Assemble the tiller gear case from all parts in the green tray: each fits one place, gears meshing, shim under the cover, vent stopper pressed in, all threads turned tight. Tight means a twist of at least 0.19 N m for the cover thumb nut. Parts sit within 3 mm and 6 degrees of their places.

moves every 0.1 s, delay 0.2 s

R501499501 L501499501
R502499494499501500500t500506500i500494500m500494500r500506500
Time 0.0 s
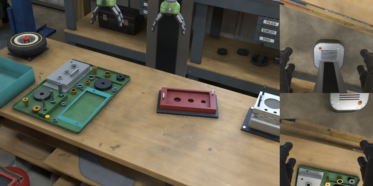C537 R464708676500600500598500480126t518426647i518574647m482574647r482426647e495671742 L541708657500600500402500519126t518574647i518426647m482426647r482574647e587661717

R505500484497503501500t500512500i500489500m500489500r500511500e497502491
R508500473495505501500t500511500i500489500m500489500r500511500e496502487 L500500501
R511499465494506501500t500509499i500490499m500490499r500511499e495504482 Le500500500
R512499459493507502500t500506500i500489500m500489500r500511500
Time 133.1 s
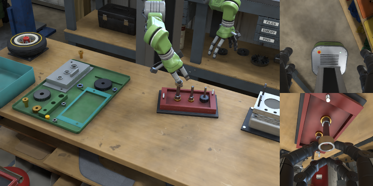C537 R549718563548586517468499595026t518480646i518522647m482505646r482494646e521672629 L615742666500600500416500446126t518574647i518426647m482426647r482574647e606695741

R501520502
R500516502
R500513502
R500509501
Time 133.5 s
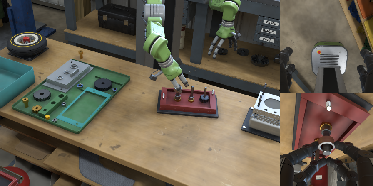C537 R549727562548586517468499595026t518480646i518522647m482505646r482494646e521676629 L615742666500600500416500446126t518574647i518426647m482426647r482574647e606695741

R500506501
R500504501
R500504502
hold
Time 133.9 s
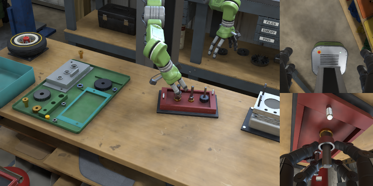C537 R549731562548586517468499595026t518480646i518522647m482505646r482494646e521678629 L615742666500600500416500446126t518574647i518426647m482426647r482574647e606695741

hold
R500499501
hold
hold
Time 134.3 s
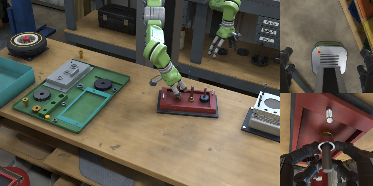C537 R549733562548586517468499595026t518480646i518522647m482505646r482494646e521679629 L615742666500600500416500446126t518574647i518426647m482426647r482574647e606695741

R500501501
R500503501
R500504502
R500502502t500508498i500487496m500490495r500510495
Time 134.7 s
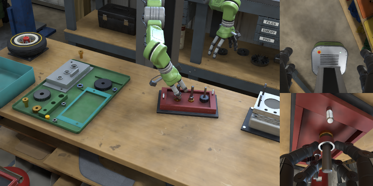C537 R549733562548586517468499595026t518480646i518522647m482505646r482494646e521679629 L615742666500600500416500446126t518574647i518426647m482426647r482574647e606695741

Rt500503500i500496499m500496499r500504499
R500499501t500499500i500501500m500501500r500499500
Rm500501500r500499500
Rt500498499i500502500m500502499r500498499
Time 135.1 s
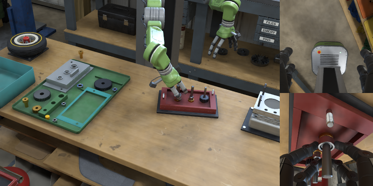C537 R549735562548586517468499595027t518479647i518522647m482506646r482494646e521680629 L615742666500600500416500446126t518574647i518426647m482426647r482574647e606695741

Ri500502500m500502500r500498500
Rt500494500i500505500m500507500r500493500
Rt500494500i500506499m500515500r500485500
Rt500496500i500504499m500517500r500484500
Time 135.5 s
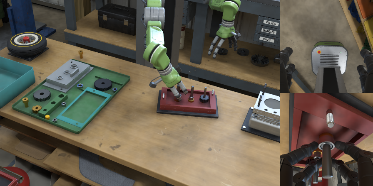C537 R549735562548586517468499595031t518477646i518524647m482507646r482492646e521680629 L615742666500600500416500446126t518574647i518426647m482426647r482574647e606695741

Rt500501500i500501500
Ri500498500
Ri500497500
hold
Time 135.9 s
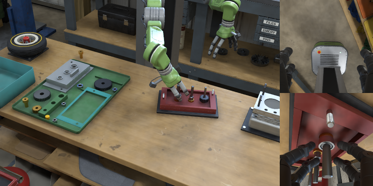C537 R549735562548586517468499595041t518472646i518529646m482522646r482478646e521680629 L615742666500600500416500446126t518574647i518426647m482426647r482574647e606695741

hold
R500490502
R500481502
R500474502
R500470502
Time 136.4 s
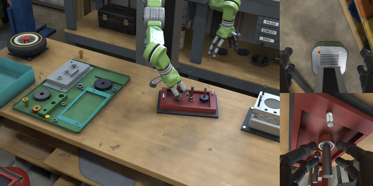C537 R549734562548586517468499595037t518474646i518526646m482526646r482474646e521679629 L615742666500600500416500446126t518574647i518426647m482426647r482574647e606695741

R500467502
R500467502
R500479502
R501491501
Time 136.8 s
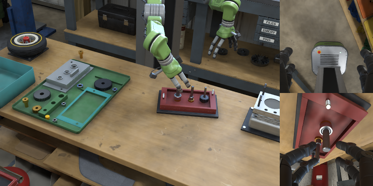C537 R549722563548586516468500595037t518474646i518526646m482526646r482474646e521675629 L615742666500600500416500446126t518574647i518426647m482426647r482574647e606695741

hold
hold
hold
B504492500
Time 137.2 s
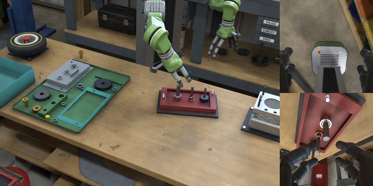C537 R549717562548586517468499595037t518474646i518526646m482526646r482474646e521672629 L615742666500600500416500446126t518574647i518426647m482426647r482574647e606695741

B511479500
B519465499
R496504495 B523456499
B524453499
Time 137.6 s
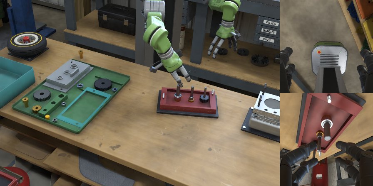C537 R549716562548586516468500595037t518474646i518526646m482526646r482474646e519672625 L614742665500600500416500446126t518574647i518426647m482426647r482574647e604695737

B522458499
B517469499
B509484499
hold
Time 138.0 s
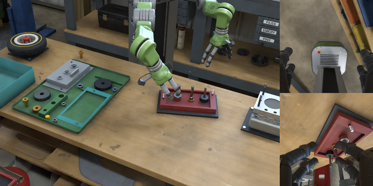C537 R537718542548586517468499595037t518474646i518526646m482526646r482474646e508672607 L603742645500600501416500446126t518574647i518426647m482426647r482574647e594695719

hold
hold
hold
hold
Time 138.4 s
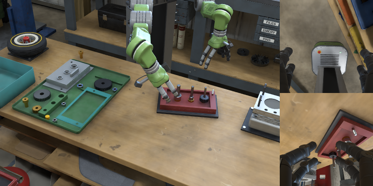C537 R534716538548586516468500595037t518474646i518526646m482526646r482474646e506672604 L600742641500600500416500446126t518574647i518426647m482426647r482574647e592695716

hold
hold
hold
hold
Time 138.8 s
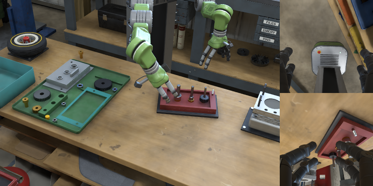C537 R534717537548586517468499595037t518474646i518526646m482526646r482474646e506672604 L600742640500600500416500446126t518574647i518426647m482426647r482574647e592695715

hold
R488500503500501501500t500495500i500504500m500505500r500495500
R476500504499501503500t500490500i500510500m500510500r500489500
R465499507498502504500t500485500i500515500m500515500r500485500
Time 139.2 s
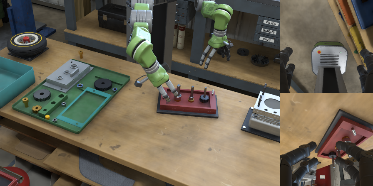C537 R534717537548586516468499595037t518474646i518526646m482526646r482474646e506672604 L600742640500600500416500446126t518574647i518426647m482426647r482574647e592695715

R459498509498502504500t500486500i500515500m500515500r500485500
R454498511499502505500
R450498511499502506500
R448499511498503506500
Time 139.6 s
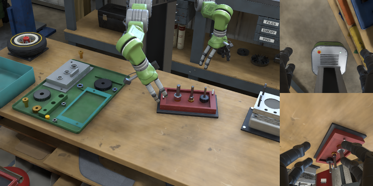C537 R523717539545588514471500596059t518462647i518537646m482537646r482463646e501672608 L600742640500600500416500446126t518574647i518426647m482426647r482574647e592695715

R448500511498503506500
R449499511499502506500
R449498511499502507500
R449499512499503507500
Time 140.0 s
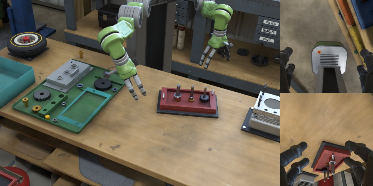C537 R499717544538592509475500597073t518456646i518544646m482545646r482456646e493671613 L600742640500600500416500446126t518574647i518426647m482426647r482574647e592695715

R448499512499503506500
R449499512499503506500
R449498512498502506500
R449499512499502506500
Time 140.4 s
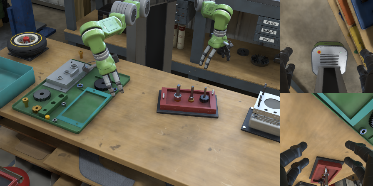C537 R481717549531595507479500598073t518455646i518544646m482545646r482455646e486668616 L600742640500600500416500446126t518574647i518426647m482426647r482574647e592695715

R449499512499503507500
R449499512499503507500
R449498513498503506500
R449498513499503506500
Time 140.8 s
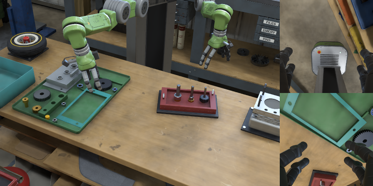C537 R456717554522597504483500599073t518455646i518544646m482545646r482455646e479667619 L600742640500600500416500446126t518574647i518426647m482426647r482574647e592695715

R449499513499503506500
R449499513499502507500
R449500513498502507500
R450504513498503506500
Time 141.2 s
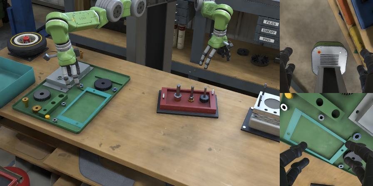C537 R435717560515599502487500599073t518455646i518544646m482545646r482455646e470665620 L600742640500600500416500446126t518574647i518426647m482426647r482574647e592695715

R451510514499503506500
R454517513499503506500
R458523512499502506500
R469527509499502505500
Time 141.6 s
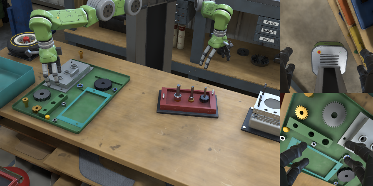C537 R413719565507600501491500600073t518455646i518544646m482545646r482455646e461665621 L600742640500600500416500446126t518574647i518426647m482426647r482574647e592695715

R480527506
R491522504
R497514502
R500507501
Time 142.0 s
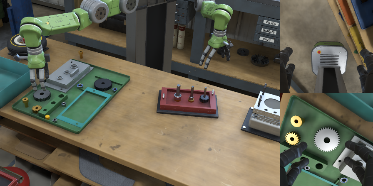C537 R399730569501600501493499600073t518455646i518544646m482545646r482455646e455668622 L600742640500600500416500446126t518574647i518426647m482426647r482574647e592695715

hold
hold
hold
R501506501
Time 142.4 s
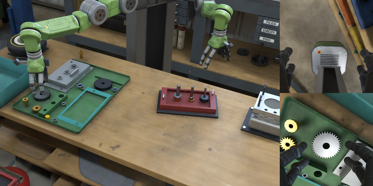C537 R398734570501600500494500600073t518455646i518544646m482545646r482455646e454670622 L600742640500600500416500446126t518574647i518426647m482426647r482574647e592695715

R501513501500500501500
R501517501
R501516501
R500513501
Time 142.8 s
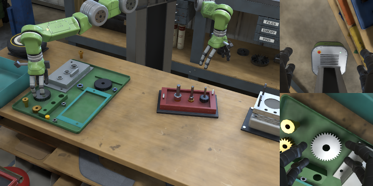C537 R398738570500600500494500600073t518455646i518544646m482545646r482455646e455672622 L600742640500600500416500446126t518574647i518426647m482426647r482574647e592695715

R501510501
R500507501
R501505502
R500502502
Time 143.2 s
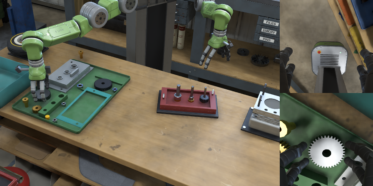C537 R398743569500600500493500600073t518455646i518544646m482545646r482455646e455674622 L600742640500600500416500446126t518574647i518426647m482426647r482574647e592695715

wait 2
Rt500503500i500497500m500497500r500503500
Rt500505500i500495500m500495500r500506500
Rt500505500i500495500m500495500
Rt500505500i500495500m500495500r500505500
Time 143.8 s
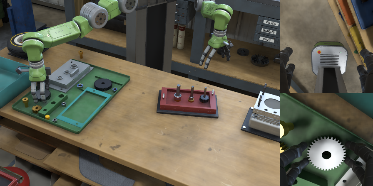C537 R398745570500600500493500600073t518456646i518544646m482545646r482455646e455674622 L600742640500600500416500446126t518574647i518426647m482426647r482574647e592695715

Rt500505500i500495500m500495500r500505500
Rt500505500i500495500m500495500r500505500
Rt500505500i500495500m500495500r500505500
Rt500506499i500490499m500490499r500510499
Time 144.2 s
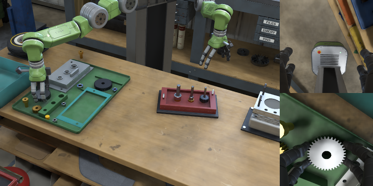C537 R398745570500600500493500600060t518462647i518538646m482539646r482462646e455674622 L600742640500600500416500446126t518574647i518426647m482426647r482574647e592695715

Rt500520495i500471493m500471493r500529493
Rt500532489i500455483m500455483r500545483
Rt500534487i500452479m500452479r500548479
hold
Rt499533488
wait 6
R500495502
R500493502
R500490501
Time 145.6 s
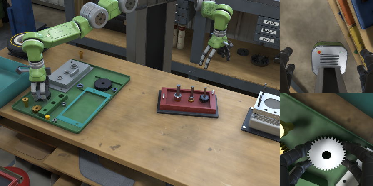C537 R398745570500600500493500600052t519467646i518535646m482535646r482466646e455674622 L600742640500600500416500446126t518574647i518426647m482426647r482574647e592695715

R501488501
R501485501
R501482502
R502478502
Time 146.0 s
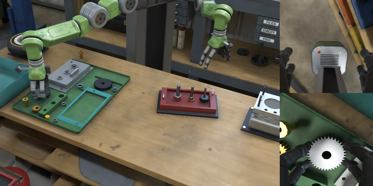C537 R398742570500600500494500600052t519467646i518535646m482535646r482466646e455674622 L600742640500600500416500446126t518574647i518426647m482426647r482574647e592695715

R503476502
R508472501
R514468501500501500500
R524464500500502500500
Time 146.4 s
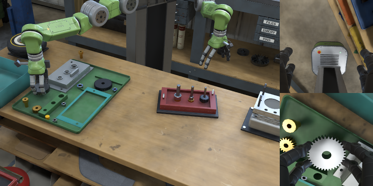C537 R399735569500600500494500600052t519467646i518535646m482535646r482466646e455672623 L600742640500600500416500446126t518574647i518426647m482426647r482574647e592695715

R535464501500503500500
R546469501500504499500
R552476500501505499500e529498507 Le500501499
R555486500501505499500e531501508 Le500502499
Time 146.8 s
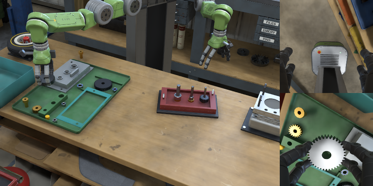C537 R408722569499600500496500600052t519467646i518535646m482535646r482466646e462670624 L600742640500600500416500446126t518574647i518426647m482426647r482574647e592695715

R557494499501505499500e531506509 Le500502499
R558499500501505499500e530509509 Le500502499
R558499500501505499500e529508509 Le500502499
R558498500501505499500e528507509
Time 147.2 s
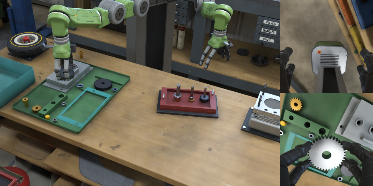C537 R430716568499600499503501600052t519467646i518535646m482535646r482466646e475672628 L600742640500600500416500446126t518574647i518426647m482426647r482574647e592696715

R558498499500505499500e526506508
R558498499500505499500e525505508
R558499500501505499500e524504507
R558499500501505499500e522504506
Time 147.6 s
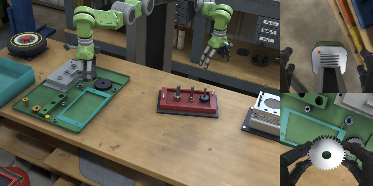C537 R451715566499600500509500600052t519467646i518535646m482535646r482466646e488676632 L600742640500600500416500446126t518574647i518426647m482426647r482574647e592696715

R558499500500505499500e521504505
R558499500500504499500
R558498500500504499500i501453479m501453479r501547479
R558498500500505499500i501453479m501453479r501547479
